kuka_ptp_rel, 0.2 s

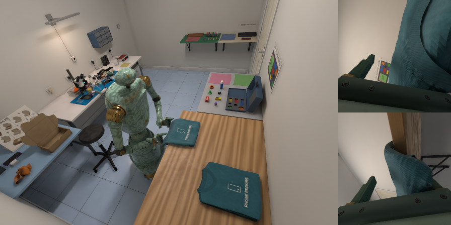R joints 8 26 -61 93 -97 -76 54, 410 -99 803, 91 17 38, 39 -2 -92, 93. L joints 12 26 -66 93 -93 -79 54, 412 86 809, 90 -19 39, 39 -1 -92, 92. Torso joints 268. Base. Camera 863 -855 1884, -35 66 -67, 93 34 -14

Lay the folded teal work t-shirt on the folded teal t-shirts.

R: PTP_REL {A1 -1.33, A2 0.38, A3 -0.25, A4 1.14, A5 0.07, A6 -0.41, A7 -0.45}
L: PTP_REL {A1 -1.26, A2 0.51, A3 -0.55, A4 1.31, A5 0.63, A6 -0.93, A7 -1.12}
